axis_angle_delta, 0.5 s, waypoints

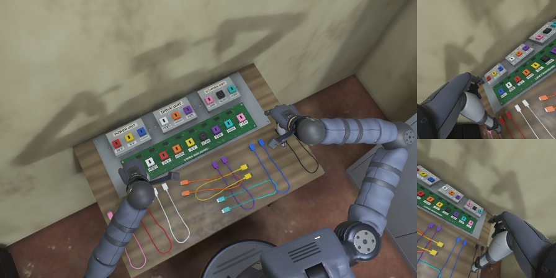R 477 -188 305, 0 0 -100, 100 0 0, 72, tips 15 -12 123, 15 105 124, 6 43 74, -10 40 66, -21 39 60. L 518 258 239, 0 0 -100, -100 0 0, 72, tips 15 12 123, 15 -106 124, 6 -44 75, -10 -40 66, -21 -39 60. Base. Camera 136 233 1489, 31 -17 -94, -41 -91 3

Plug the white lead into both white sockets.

right position: -0.1 -0.1 0.0; rotation: 0.30 -0.92 0.23 0.1; gripper: 7.1; thumb: 0.0 0.0 0.0; index: 0.0 0.0 0.0; middle: 0.0 0.0 0.0; ring: 0.0 0.0 0.0; little: 0.0 0.0 0.0
left position: 0.0 0.0 0.0; rotation: 0.97 -0.22 0.06 0.1; thumb: 0.0 0.0 0.0; index: 0.0 0.0 0.0; middle: 0.0 0.1 0.1; ring: 0.0 0.0 0.0; little: 0.0 0.0 0.1
base: 0.0 0.0 15.6
